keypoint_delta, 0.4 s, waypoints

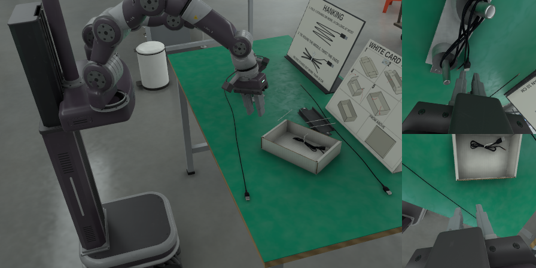R 125 648 1059, 19 98 -3, 80 -17 -58, 29. L 199 796 1479, 39 92 -2, 77 -31 56, 14. Base. Camera 838, -4 56 82, 100 7 0

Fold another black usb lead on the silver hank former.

R500500500 L511485482503499503496502498 B500500500
